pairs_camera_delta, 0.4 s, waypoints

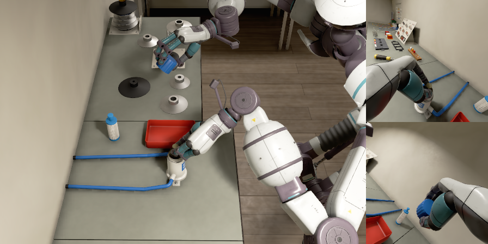R -50 -203 1463, -64 71 29, -61 -23 -76, 48, tips 22 24 153, 30 92 155, 6 91 154. L -16 81 1323, -63 35 69, 36 -65 66, 2, tips 22 -41 153, 24 -73 154, 9 -54 81. Camera 1114, -1 -71 -70

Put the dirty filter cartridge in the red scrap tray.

R: position x=+0 y=+0 z=+0 grip=-14 thumb thumb_x=+3 thumb_y=+31 thumb_z=-8 index index_x=-1 index_y=-20 index_z=-4 middle middle_x=+0 middle_y=-11 middle_z=-2 | L: position x=+0 y=-42 z=-41 rotation rx=+0.3 ry=-0.7 rz=-0.2 grip=-2 thumb thumb_x=+1 thumb_y=-8 thumb_z=-2 index index_x=+1 index_y=+7 index_z=-2 middle middle_x=+0 middle_y=-1 middle_z=-2
